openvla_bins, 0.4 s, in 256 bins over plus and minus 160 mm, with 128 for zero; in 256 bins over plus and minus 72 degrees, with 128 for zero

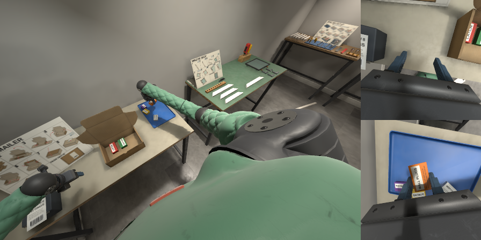R -251 -163 1070, 12 41 91, 86 41 -30, 40. L -568 313 637, -23 34 91, 80 -47 37, 70. Base. Camera 845, 1 -62 -79

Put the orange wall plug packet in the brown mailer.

145 172 57 129 104 96 75 128 128 128 128 128 128 162 128 128 128
